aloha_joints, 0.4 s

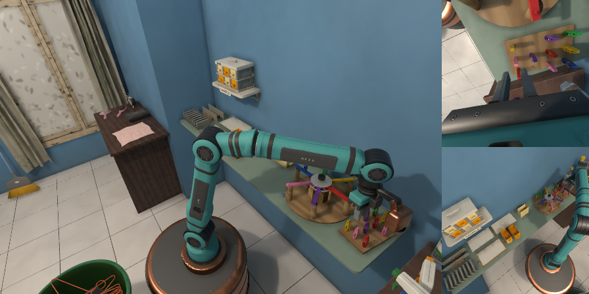R joints 10 10 85 0 85 44, 752 -124 989, 0 1 -100, 82 58 0, 22. Base. Camera 455 -783 1718, -22 81 -55, 98 19 -11
[0.179, 0.175, 1.480, 0.006, 1.485, 0.773, 0.20, 0.000, 0.000, 0.000]

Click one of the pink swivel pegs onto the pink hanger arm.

[0.180, 0.182, 1.556, 0.002, 1.396, 0.773, 0.20, 0.000, 0.000, 0.000]
